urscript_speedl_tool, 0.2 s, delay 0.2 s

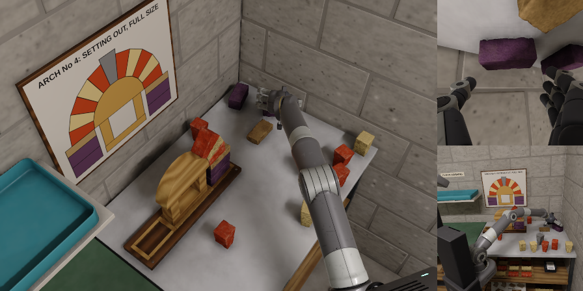R 238 1273 1299, 2 61 79, -99 -9 9, 130, tips 0 -78 175, 30 75 179, 0 76 179, -30 75 179. Base. Camera 1376, 0 77 64, 100 1 0

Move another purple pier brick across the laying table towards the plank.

speedl(in_tool([0.000, 0.000, 0.000, 0.00, 0.00, 0.00]), a=5)
rq_move(36)
set_thumb([0.000, 0.000, 0.000])
set_index([0.000, 0.000, 0.000])
set_middle([0.000, 0.000, 0.000])
set_ring([0.000, 0.000, 0.000])
set_base([0.000, 0.000, 0.00])
